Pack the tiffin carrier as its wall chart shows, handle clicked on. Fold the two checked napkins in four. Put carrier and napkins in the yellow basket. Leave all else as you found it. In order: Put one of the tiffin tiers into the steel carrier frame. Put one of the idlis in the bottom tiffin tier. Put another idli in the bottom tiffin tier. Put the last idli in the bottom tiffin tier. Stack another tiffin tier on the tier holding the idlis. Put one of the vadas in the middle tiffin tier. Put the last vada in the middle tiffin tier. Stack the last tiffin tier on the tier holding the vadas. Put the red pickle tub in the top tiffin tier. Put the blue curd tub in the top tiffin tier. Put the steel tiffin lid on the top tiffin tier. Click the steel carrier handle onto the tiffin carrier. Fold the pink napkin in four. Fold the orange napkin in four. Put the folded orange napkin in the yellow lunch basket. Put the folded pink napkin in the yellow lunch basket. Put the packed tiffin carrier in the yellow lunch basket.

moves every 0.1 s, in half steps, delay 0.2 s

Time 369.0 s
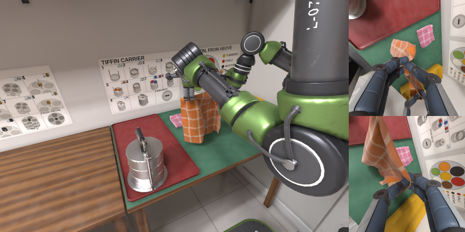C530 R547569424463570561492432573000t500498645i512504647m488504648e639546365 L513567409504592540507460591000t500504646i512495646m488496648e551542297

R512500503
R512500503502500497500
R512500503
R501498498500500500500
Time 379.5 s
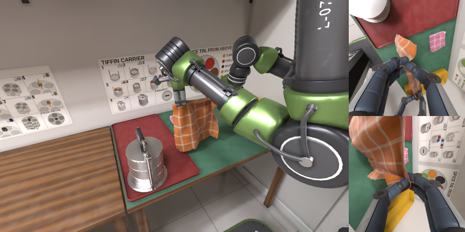C530 R540568411468561572471421554000t500498645i512504647m488504648e634546366 L504567396509595529498471596000t500504646i512495646m488496648e555542301

hold
hold
hold
hold
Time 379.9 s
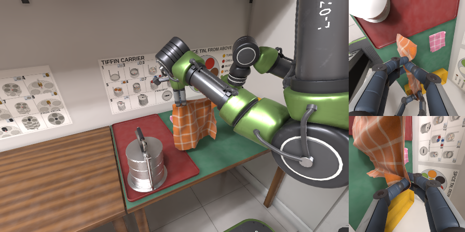C530 R540568411468561572471421554000t500498645i512504647m488504648e634546366 L504567396509595529498471596000t500504646i512495646m488496648e555542301

hold
hold
hold
hold
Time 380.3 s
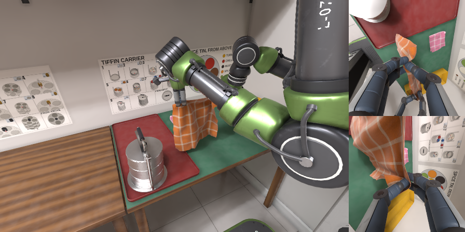C530 R540568411468561572471421554000t500498645i512504647m488504648e634546366 L504567396509595529498471596000t500504646i512495646m488496648e555542301

hold
hold
hold
hold
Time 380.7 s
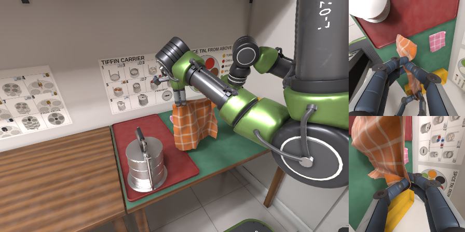C530 R540568411468561572471421554000t500498645i512504647m488504648e634546366 L504567396509595529498471596000t500504646i512495646m488496648e555542301

hold
hold
R499506506 L499506506
R495514516 L496514514
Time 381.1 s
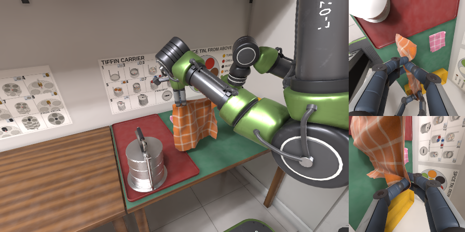C530 R540568411468561572471421554000t500498645i512504647m488504648e634546366 L504567396509595529498471596000t500504646i512495646m488496648e555542301

R492526525 L492524525
R489532533 L488532530
R487536537 L485536536501498498500
R487538537 L487538537
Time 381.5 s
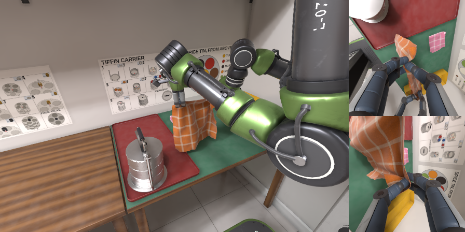C530 R539571414468561572471421554000t500498645i512504647m488504648e633545366 L503570399510595529498471596000t500504646i512495646m488496648e554542302

R490538536499498497500 L488540535505494496500
R491540537498498496500 L490540536509492494500
R491540537496496495500 L491540534510490492500
R493540535496496495500 L491540534510490492500
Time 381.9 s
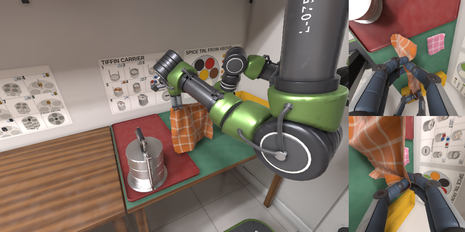C530 R536578420468562572470421554000t500498645i512504647m488504648e631545367 L501576405511595530495470595000t500504646i512495646m488496648e550544305

R493540535497496493500 L491540534510490492500
R493540535497496493500 L491542534510492492500
R493540538 L494542534509494494500
R494540536498498496500 L493540535
